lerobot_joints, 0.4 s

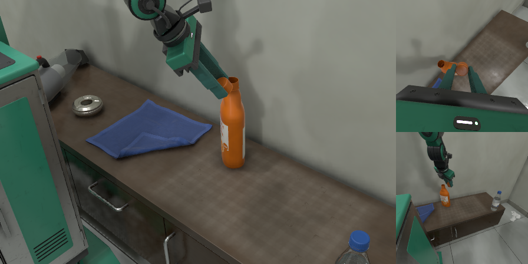R joints -57 46 11 121 7 -21 -151, 527 518 291, 23 50 -83, 59 -75 -29, 38. Camera 1115 -143 797, -58 57 -58, 73 68 -6
{"j1.pos": -56.7, "j2.pos": 46.4, "j3.pos": 11.1, "j4.pos": 121.1, "j5.pos": 7.0, "j6.pos": -20.8, "j7.pos": -151.4, "grip.pos": 30}

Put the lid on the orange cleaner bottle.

{"j1.pos": -62.7, "j2.pos": 45.0, "j3.pos": 13.7, "j4.pos": 114.8, "j5.pos": 10.0, "j6.pos": -5.5, "j7.pos": -150.5, "grip.pos": 22}
